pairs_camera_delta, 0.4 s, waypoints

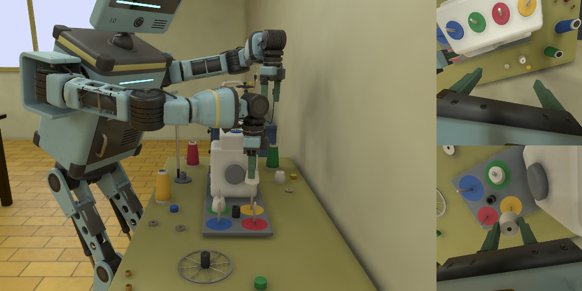R 104 82 1084, 0 97 26, 16 -26 95, 38. L 187 -161 1258, -1 96 27, 48 -23 84, 110. Base. Camera 517, 0 -96 -27

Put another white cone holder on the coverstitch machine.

R: position x=+4 y=+16 z=+7 rotation rx=-0.2 ry=+0.1 rz=-0.4 grip=-38 | L: position x=+0 y=+0 z=-1 rotation rx=-0.1 ry=+0.1 rz=-0.2 | base forward=+0 left=+0 turn_left=+0.0
